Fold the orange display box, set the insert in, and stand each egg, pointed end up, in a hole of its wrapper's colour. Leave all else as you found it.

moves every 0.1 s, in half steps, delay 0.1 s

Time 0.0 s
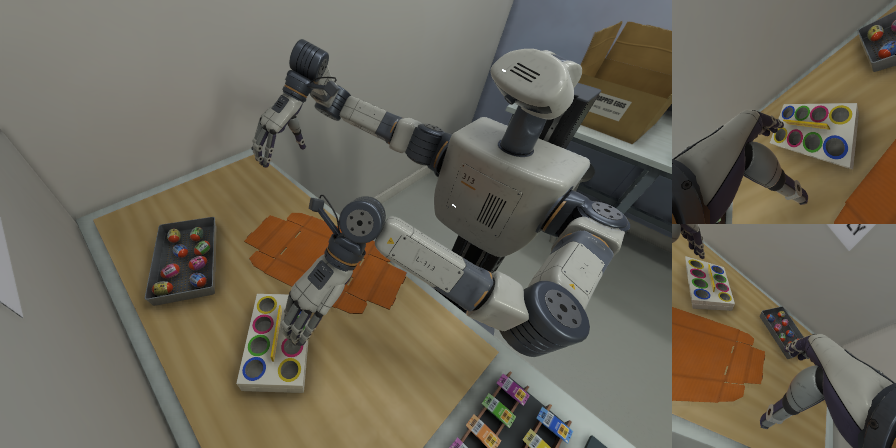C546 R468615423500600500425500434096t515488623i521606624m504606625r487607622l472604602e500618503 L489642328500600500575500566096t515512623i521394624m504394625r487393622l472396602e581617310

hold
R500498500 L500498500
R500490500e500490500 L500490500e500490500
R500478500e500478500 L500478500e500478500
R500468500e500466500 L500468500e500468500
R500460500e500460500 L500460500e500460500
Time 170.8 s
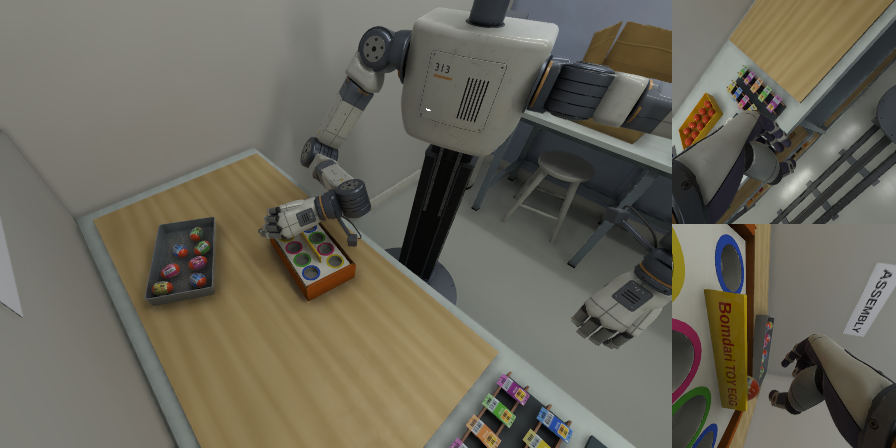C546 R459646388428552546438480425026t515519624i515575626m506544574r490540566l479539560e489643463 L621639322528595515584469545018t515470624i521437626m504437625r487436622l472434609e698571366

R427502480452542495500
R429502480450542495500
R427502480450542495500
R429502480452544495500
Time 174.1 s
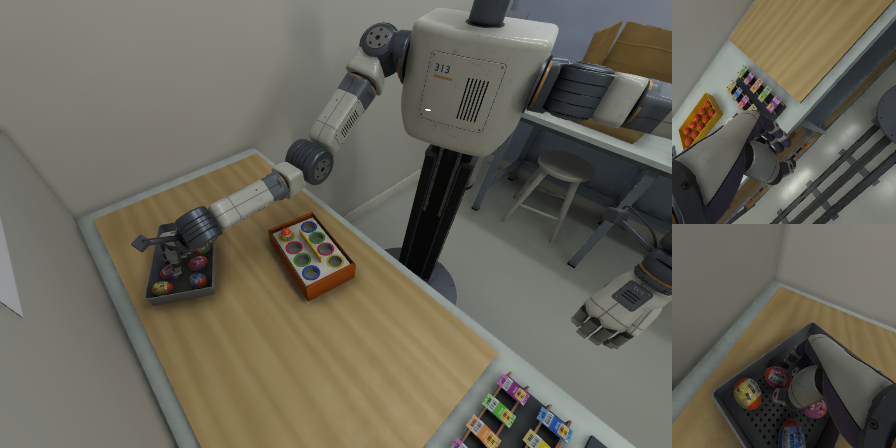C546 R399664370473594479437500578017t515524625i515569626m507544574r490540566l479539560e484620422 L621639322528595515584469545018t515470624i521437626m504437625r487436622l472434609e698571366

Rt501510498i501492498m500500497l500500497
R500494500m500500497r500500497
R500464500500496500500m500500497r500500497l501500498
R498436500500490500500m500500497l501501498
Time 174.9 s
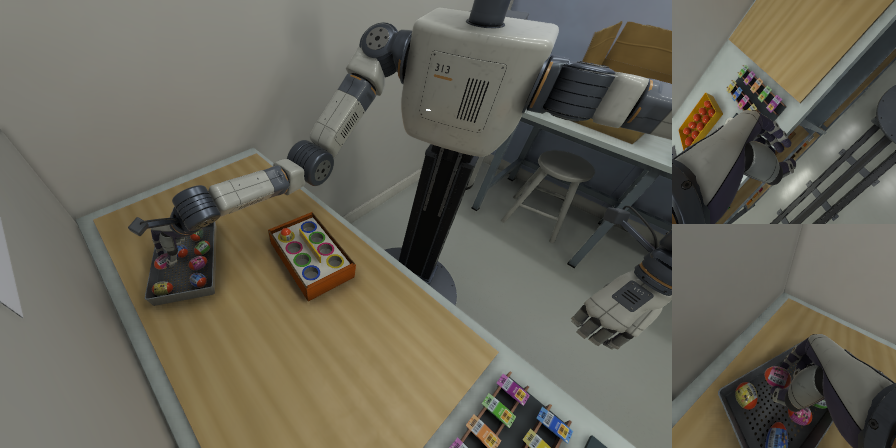C546 R399654370477594474425500566016t515525624i515568626m507544567r490540559l479540554e484624426 L622639322528595515584469545018t515470624i521437626m504437625r487436622l472434609e698571366

R494500504500438498500
R494500504500438500500m500501499r499501499l500501499
R496500502500440500500
R494500502500440500500
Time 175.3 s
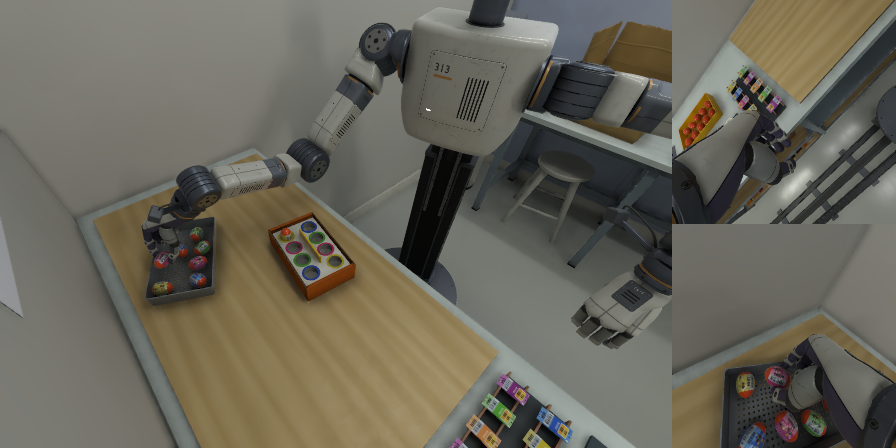C546 R398653370491594468404500528016t515525624i515568626m507544565r490541558l479541553e482630438 L621639322528595515584469545018t515470624i521437626m504437625r487436622l472434609e698571366

R492498502498440500500
R492502502498440500500
R496508502500450500500
R496516502500462500500
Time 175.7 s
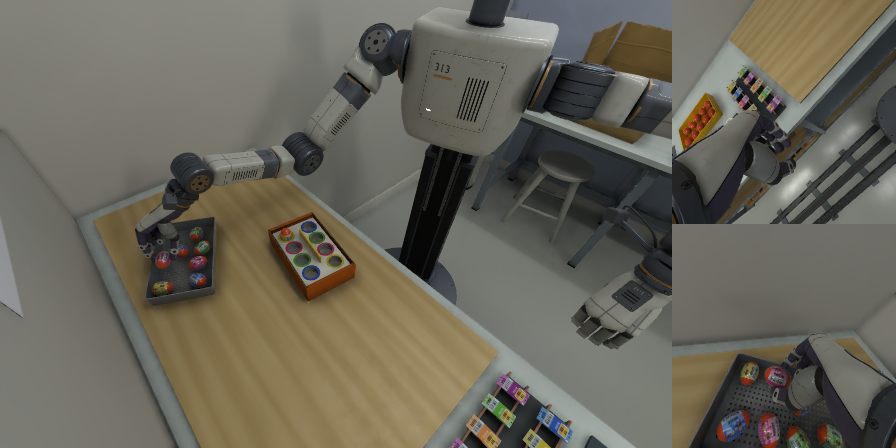C546 R397653371505594466401500486017t515525624i515568626m507545564r490541558l478541552e477630447 L621639322528595515584469545018t515470624i521437626m504437625r487436622l472434609e698571366

R500530500500478500500
R500538500
R502544498
R500542500
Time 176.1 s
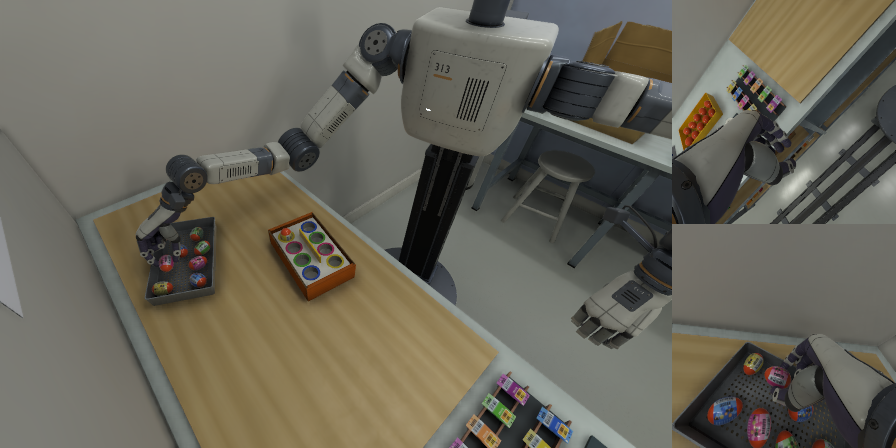C546 R397659371511594468405500468017t515525624i515568626m507545564r490541558l478541552e475630450 L621639322528595515584469545018t515470624i521437626m504437625r487436622l472434609e698571366

R500528502
Rt500507499i501493499r500501500
Rt500502500i500498500
Rt500499500i500501500r500499500
